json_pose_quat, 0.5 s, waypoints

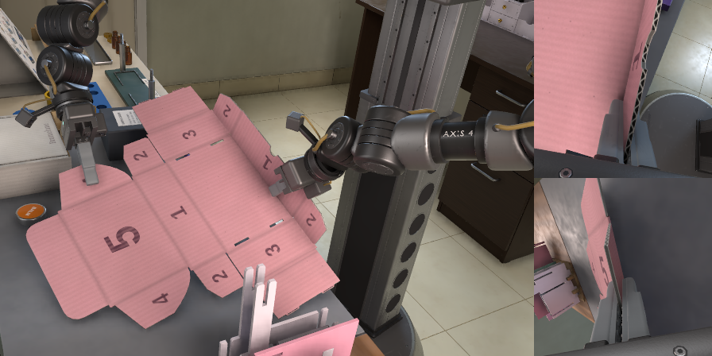R 615 -129 118, 15 71 -69, -17 -67 -72, 2. L 339 57 105, 6 -66 -75, -100 -1 -6, 3. Base. Camera 962 666 668, -59 -61 -53, -76 65 10
{"right": {"position": [0.615, -0.129, 0.118], "rotation": [0.390, -0.914, 0.107, -0.036], "gripper": 0.002}, "left": {"position": [0.339, 0.057, 0.105], "rotation": [0.227, 0.659, -0.664, 0.272], "gripper": 0.003}, "base": [0.000, 0.000, 0.000]}

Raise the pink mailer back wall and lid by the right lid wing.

{"right": {"position": [0.622, -0.119, 0.113], "rotation": [0.398, -0.908, 0.029, -0.125], "gripper": 0.000}, "left": {"position": [0.348, 0.054, 0.072], "rotation": [0.180, 0.671, -0.683, 0.225], "gripper": 0.000}}
